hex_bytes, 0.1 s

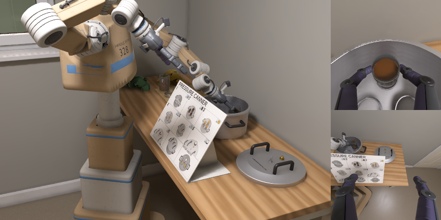R 35 335 1118, 65 74 17, 34 -8 -94, 126, tips 0 -74 146, 0 74 147. L 351 699 1608, 74 64 19, 24 0 -97, 55, tips 0 36 146, 0 -36 146. Base. Camera 801, 1 40 91, 100 -1 0

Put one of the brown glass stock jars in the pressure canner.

8008008008008008000008008008008008008007EB7FC811800800800AEB800800800800800800800800800
